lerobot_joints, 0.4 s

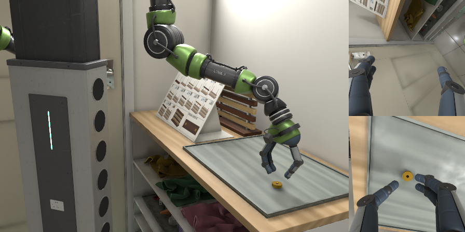R joints 98 -1 76 -22 -40 -146, -3 -630 63, 0 0 -100, 49 87 0, 34, tips 0 -26 145, 12 25 146, -12 25 147. L joints -9 -48 111 0 -53 -1, 236 193 119, 76 -13 -64, -63 11 -77, 126, tips 0 75 145, 12 -74 147, -12 -74 147. Torso joints 843. Base. Camera -929 -583 475, 92 27 -28, 29 -96 2
{"right_j1.pos": 97.9, "right_j2.pos": -1.1, "right_j3.pos": 76.5, "right_j4.pos": -21.6, "right_j5.pos": -39.6, "right_j6.pos": -146.3, "right_grip.pos": 27, "right_thumb_x.pos": 0.0, "right_thumb_y.pos": -25.9, "right_thumb_z.pos": 145.3, "right_index_x.pos": 11.5, "right_index_y.pos": 25.1, "right_index_z.pos": 146.3, "right_middle_x.pos": -11.5, "right_middle_y.pos": 24.9, "right_middle_z.pos": 146.9, "left_j1.pos": -9.5, "left_j2.pos": -48.0, "left_j3.pos": 110.7, "left_j4.pos": 0.3, "left_j5.pos": -52.6, "left_j6.pos": -0.6, "left_grip.pos": 100, "left_thumb_x.pos": 0.0, "left_thumb_y.pos": 75.1, "left_thumb_z.pos": 145.5, "left_index_x.pos": 11.5, "left_index_y.pos": -74.0, "left_index_z.pos": 146.6, "left_middle_x.pos": -11.5, "left_middle_y.pos": -74.0, "left_middle_z.pos": 146.6, "t1.pos": 843.5, "forward.pos": 0.0, "left.pos": 0.0, "turn_left.pos": 0.0}

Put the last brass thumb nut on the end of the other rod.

{"right_j1.pos": 98.1, "right_j2.pos": 0.5, "right_j3.pos": 70.2, "right_j4.pos": -23.9, "right_j5.pos": -35.2, "right_j6.pos": -142.9, "right_grip.pos": 27, "right_thumb_x.pos": 0.0, "right_thumb_y.pos": -26.1, "right_thumb_z.pos": 145.3, "right_index_x.pos": 11.5, "right_index_y.pos": 25.2, "right_index_z.pos": 146.3, "right_middle_x.pos": -11.5, "right_middle_y.pos": 24.6, "right_middle_z.pos": 146.9, "left_j1.pos": -9.7, "left_j2.pos": -48.0, "left_j3.pos": 110.7, "left_j4.pos": 0.2, "left_j5.pos": -52.6, "left_j6.pos": -0.3, "left_grip.pos": 100, "left_thumb_x.pos": 0.0, "left_thumb_y.pos": 75.2, "left_thumb_z.pos": 145.4, "left_index_x.pos": 11.5, "left_index_y.pos": -74.1, "left_index_z.pos": 146.5, "left_middle_x.pos": -11.5, "left_middle_y.pos": -74.1, "left_middle_z.pos": 146.5, "t1.pos": 843.5, "forward.pos": 0.0, "left.pos": 0.0, "turn_left.pos": 0.0}
